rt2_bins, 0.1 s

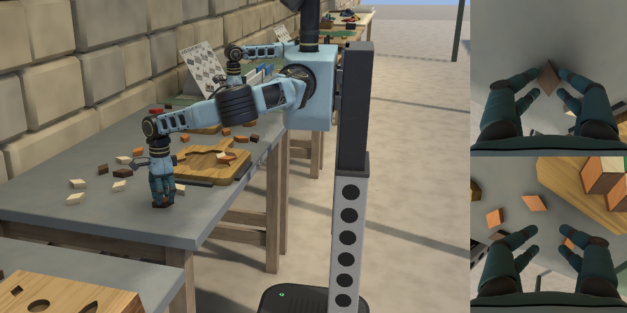R 392 -388 115, 0 0 -100, 44 -90 0, 31, tips 18 -23 131, 19 24 131, -19 24 131, -19 -24 131. L 435 364 31, -1 0 -100, 60 -80 0, 28, tips 18 22 132, 19 -22 131, -19 -22 131, -19 22 131. Base. Camera -93 1655 672, 22 -91 -35, -97 -23 -1

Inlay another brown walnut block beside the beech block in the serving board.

0 128 128 128 128 128 128 184 128 128 128 128 128 128 128 128 128 128 128 128 128 128 128 128 128 128 191 128 128 128 128 128 128 128 128 128 128 128 128 128 128 128
